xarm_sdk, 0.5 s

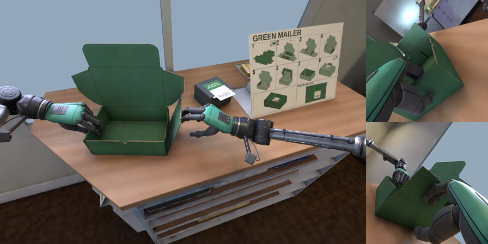R 478 -15 72, 22 78 -58, 15 56 81, 52, tips 15 13 124, 24 80 126, 6 80 125, -10 40 66, -21 39 60. L 479 291 45, 14 -40 -90, 7 92 -39, 3, tips 14 -39 122, 22 -57 124, 6 -57 124, -11 -43 56, -22 -42 51. Base. Head 0 42. Camera 117 0 476, 69 0 -73, 0 -100 0
right.set_servo_cartesian([478.1, -14.9, 72.0, 125.5, 0.2, 164.2])
right.set_gripper_position(459)
right.move_thumb(15.0, 13.5, 124.4)
right.move_index(23.6, 80.1, 125.6)
right.move_middle(6.1, 80.5, 125.3)
right.move_ring(-9.8, 40.2, 66.3)
right.move_little(-21.4, 39.2, 59.7)
left.set_servo_cartesian([479.3, 291.3, 44.6, -156.4, 9.2, 179.3])
left.set_gripper_position(29)
left.move_thumb(14.2, -38.9, 122.1)
left.move_index(22.3, -57.1, 124.2)
left.move_middle(6.3, -57.3, 123.9)
left.move_ring(-10.5, -43.1, 56.1)
left.move_little(-22.0, -41.8, 51.3)
base.move(0.0, 0.0, 0.0)
head.move(-0.1, 42.0)

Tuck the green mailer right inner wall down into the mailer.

right.set_servo_cartesian([482.0, 52.9, 84.6, 135.7, 0.0, 173.3])
right.set_gripper_position(461)
right.move_thumb(15.1, 13.6, 124.4)
right.move_index(23.8, 80.9, 125.7)
right.move_middle(6.0, 80.8, 125.3)
right.move_ring(-9.8, 39.9, 66.1)
right.move_little(-20.4, 39.2, 59.7)
left.set_servo_cartesian([476.8, 290.1, 37.2, -156.3, 8.4, 179.1])
left.set_gripper_position(5)
left.move_thumb(18.4, -63.6, 111.3)
left.move_index(20.1, -40.1, 116.1)
left.move_middle(4.5, -37.2, 109.9)
left.move_ring(-10.2, -42.9, 56.4)
left.move_little(-21.4, -41.3, 51.8)
base.move(0.0, -0.1, 0.0)
head.move(-0.1, 41.9)
